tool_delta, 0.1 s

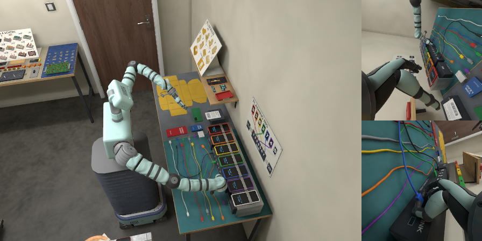R 224 1599 865, 42 90 8, -25 3 97, 4, tips 18 29 90, 18 53 91, 5 37 53. L -27 1359 1369, 59 81 8, -36 17 92, 81, tips 13 10 103, 18 -89 104, 3 -90 105. Base. Camera 1635, -3 75 67, 100 3 0

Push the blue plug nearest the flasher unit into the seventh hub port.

R496503501500500500496t498516490i500485491m500500500 L499500501 B500500500
